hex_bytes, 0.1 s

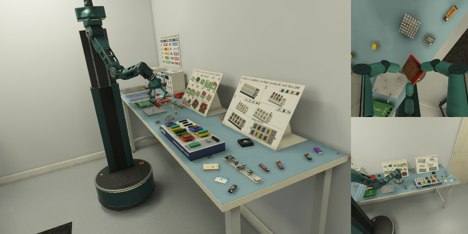R -166 382 1502, 0 100 1, -95 0 -31, 51, tips 0 -31 138, 30 17 140, -31 18 141. Base. Camera 509, -4 32 95, 99 11 0

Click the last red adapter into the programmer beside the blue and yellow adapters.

7F37D18697FC7EA7F3C14800800800800800800800800800800800800
